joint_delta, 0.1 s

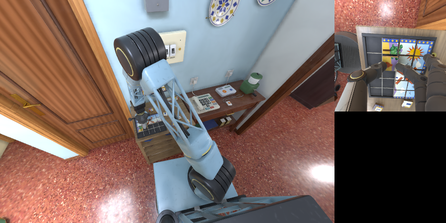R joints -35 41 -6 117 10 23 14, 556 290 55, 0 0 -100, 99 14 0, 22, tips 0 -21 175, 30 95 177, 0 24 178, -30 94 177. Torso joints 549. Camera 14 189 894, 61 -12 -78, -19 -98 0

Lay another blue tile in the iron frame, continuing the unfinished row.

R503510504501499488495485t500507497i500500500m500488496r500500500
